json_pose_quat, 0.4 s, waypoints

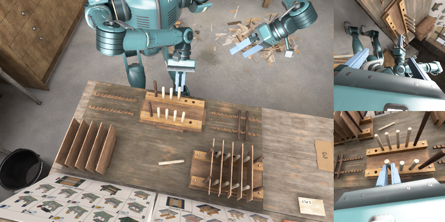R 411 2 132, 65 -28 -71, -40 -92 -1, 11. L 425 227 282, -18 -66 -73, 20 -75 63, 110. Base. Camera 841 -198 874, -42 14 -90, 32 95 0
{"right": {"position": [0.411, 0.002, 0.132], "rotation": [0.074, 0.904, -0.191, 0.375], "gripper": 0.011}, "left": {"position": [0.425, 0.227, 0.282], "rotation": [0.347, 0.928, 0.061, -0.120], "gripper": 0.110}, "base": [0.000, 0.000, 0.000]}

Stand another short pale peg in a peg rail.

{"right": {"position": [0.411, 0.002, 0.112], "gripper": 0.000}}
